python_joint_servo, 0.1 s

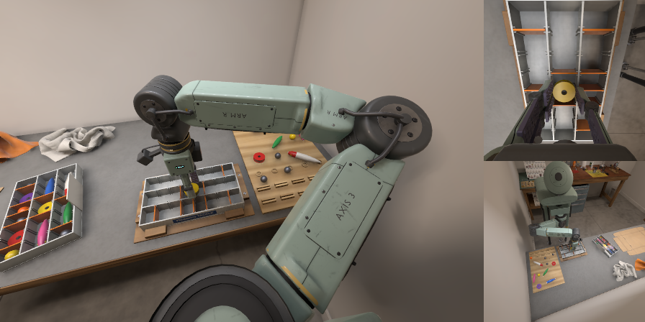R joints 63 109 -71 130 -63 91 -19, 554 44 859, 0 0 -100, -100 0 0, 38. Torso joints 531. Base. Head -14 46. Camera 234 -19 1262, 67 -17 -72, -24 -97 0
arm.servo_j([1.106, 1.908, -1.231, 2.275, -1.094, 1.596, -0.338])
arm.gripper.move(0.038)
torso.move(0.531)
base.move(0.000, 0.000, 0.000)
head.move(-0.245, 0.803)

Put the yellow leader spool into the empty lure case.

arm.servo_j([1.107, 1.908, -1.230, 2.275, -1.094, 1.595, -0.339])
arm.gripper.move(0.034)
head.move(-0.244, 0.803)
